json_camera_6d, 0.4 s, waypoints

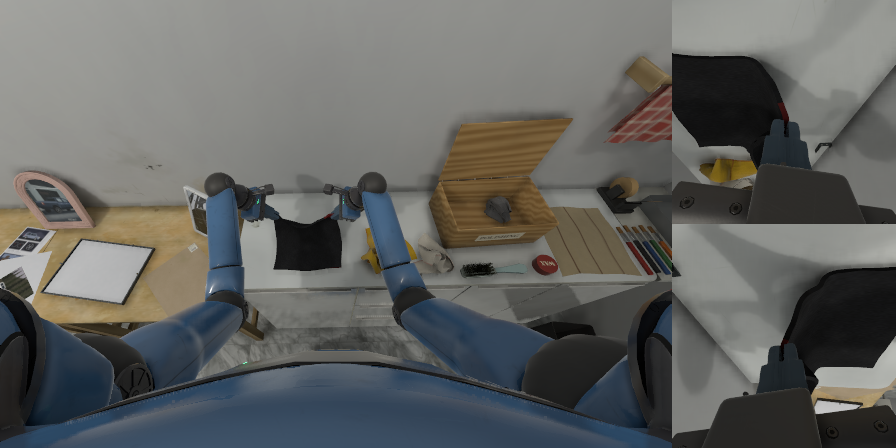R 0 -30 865, -43 31 85, 0 94 -34, 3. L -209 -29 863, 42 31 85, -1 -94 34, 3. Base. Head 0 58. Camera 832, 0 -53 -85
{"right": {"position": [0.000, -0.030, 0.865], "rotation": [0.904, 0.144, 0.403, 0.004, 0.939, -0.344], "gripper": 0.003}, "left": {"position": [-0.209, -0.029, 0.863], "rotation": [-0.905, 0.154, 0.396, -0.010, -0.939, 0.343], "gripper": 0.003}, "base": [0.000, 0.000, 0.000], "head": [0.002, 1.011]}

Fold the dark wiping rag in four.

{"right": {"position": [0.002, -0.018, 0.857], "rotation": [0.910, 0.114, 0.398, 0.008, 0.957, -0.291], "gripper": 0.004}, "left": {"position": [-0.208, -0.016, 0.856], "rotation": [-0.912, 0.124, 0.391, -0.006, -0.957, 0.290], "gripper": 0.004}, "base": [0.000, 0.000, 0.000], "head": [0.002, 1.011]}
